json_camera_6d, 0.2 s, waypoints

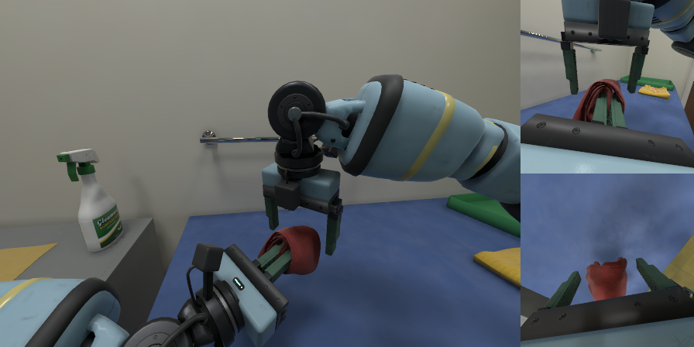R 70 105 331, 10 91 40, 78 18 -60, 100. L 50 126 311, 73 -32 60, 68 39 -63, 4. Base. Head -8 18. Camera 374, 0 -95 -31
{"right": {"position": [0.070, 0.105, 0.331], "rotation": [0.620, -0.368, 0.693, 0.779, 0.180, -0.601], "gripper": 0.100}, "left": {"position": [0.050, 0.126, 0.311], "rotation": [0.031, -0.865, -0.500, 0.679, 0.385, -0.625], "gripper": 0.004}, "base": [0.000, 0.000, 0.000], "head": [-0.140, 0.315]}

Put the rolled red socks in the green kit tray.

{"right": {"position": [0.071, 0.126, 0.338], "rotation": [0.698, -0.335, 0.632, 0.709, 0.204, -0.675], "gripper": 0.096}, "left": {"position": [0.051, 0.125, 0.312], "rotation": [0.030, -0.867, -0.497, 0.676, 0.384, -0.629], "gripper": 0.000}, "base": [0.000, 0.000, 0.000], "head": [-0.139, 0.323]}
